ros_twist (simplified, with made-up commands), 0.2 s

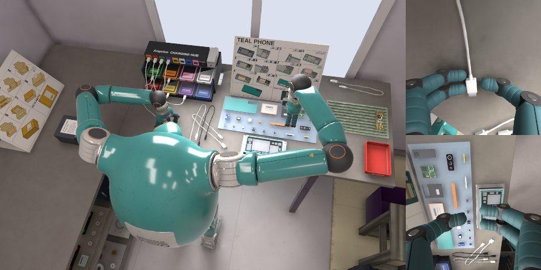R 360 -428 193, -1 0 -100, -100 -1 1, 18, tips 0 -18 129, 12 17 130, -12 17 131. L 336 130 0, -4 -3 -100, 75 -66 0, 19, tips 0 19 130, 12 -18 130, -12 -18 130. Base. Camera -354 -322 1348, 44 18 -88, 21 -97 -9

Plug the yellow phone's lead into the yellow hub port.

right_twist: {linear: {x: 0.000, y: 0.000, z: 0.000}, angular: {x: 0.00, y: 0.00, z: 0.00}}
right_gripper: {position: 0.018}
right_thumb: {thumb_x: 0.000, thumb_y: 0.000, thumb_z: 0.000}
right_index: {index_x: 0.000, index_y: 0.000, index_z: 0.000}
right_middle: {middle_x: 0.000, middle_y: 0.000, middle_z: 0.000}
left_twist: {linear: {x: 0.000, y: 0.000, z: 0.000}, angular: {x: 0.00, y: 0.00, z: 0.00}}
left_gripper: {position: 0.020}
left_thumb: {thumb_x: 0.000, thumb_y: 0.000, thumb_z: 0.000}
left_index: {index_x: 0.000, index_y: 0.000, index_z: 0.000}
left_middle: {middle_x: 0.000, middle_y: 0.000, middle_z: 0.000}
cmd_vel: {linear: {x: 0.000, y: 0.000}, angular: {z: 0.00}}
